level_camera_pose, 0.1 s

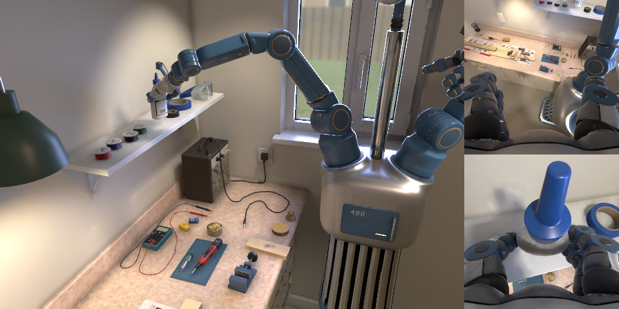R -287 354 1323, -63 63 46, 59 0 81, 58, tips 0 -40 116, 15 41 117, -15 40 117. L 524 213 902, -83 55 12, 9 -9 99, 115, tips 0 72 116, 15 -71 117, -15 -71 117. Camera 1001, -1 42 91, 100 3 0
R428589581437563546559500581058t500500500i500500500m500500500 L631553476417555512509491599115t500500500i500500500m500500500

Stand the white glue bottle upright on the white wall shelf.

R426589581437562546559500581043t500511497i500490498m501491499
